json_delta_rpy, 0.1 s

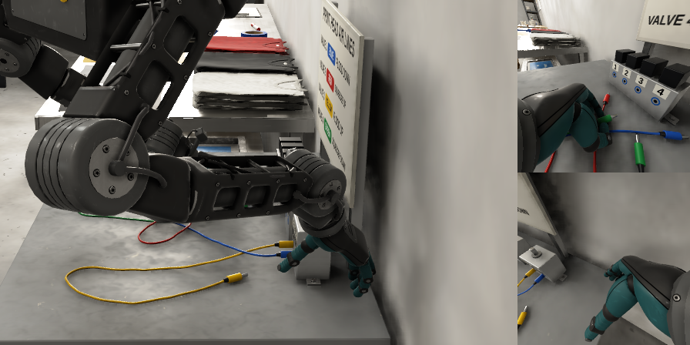R 241 -211 102, -3 53 -85, 90 -36 -26, 96, tips 15 -12 123, 21 106 124, 4 106 125, -13 107 122. L 471 346 3, 37 -46 -81, -78 -63 0, 4, tips 17 -34 107, 18 -61 108, 6 -44 74, -10 -40 66. Base. Camera -558 -1109 666, 57 76 -32, 80 -60 2

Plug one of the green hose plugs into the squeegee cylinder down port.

{"left": {"grip": 0.02, "thumb": {"thumb_x": 0.0, "thumb_y": 0.9, "thumb_z": 0.1}, "index": {"index_x": 0.7, "index_y": 1.5, "index_z": 0.1}}}
